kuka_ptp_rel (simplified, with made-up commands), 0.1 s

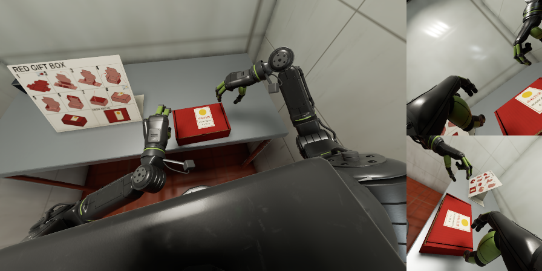R joints 26 39 -6 107 80 -90 -39, 448 -227 966, 7 14 -99, 38 91 16, 53, tips 15 13 125, 23 81 125, 6 81 125, -9 40 66, -22 39 60. L joints 21 33 -70 139 135 73 -113, 394 31 986, 73 -18 -66, -64 16 -75, 52, tips 15 -13 124, 24 -80 125, 6 -80 125, -10 -40 66, -22 -39 60. Torso joints 445. Base. Head -15 61. Camera 84 -19 1396, 46 -13 -88, -26 -96 0

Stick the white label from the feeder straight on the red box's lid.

R: PTP_REL {A1 -1.20, A2 0.23, A3 3.01, A4 -0.63, A5 1.18, A6 -0.52, A7 -0.61}
R: GRIP(52.4)
L: PTP_REL {A1 -0.09, A2 0.09, A3 -0.03, A4 -0.23, A5 -0.14, A6 -0.22, A7 0.27}
SET_torso({t1 1.3})
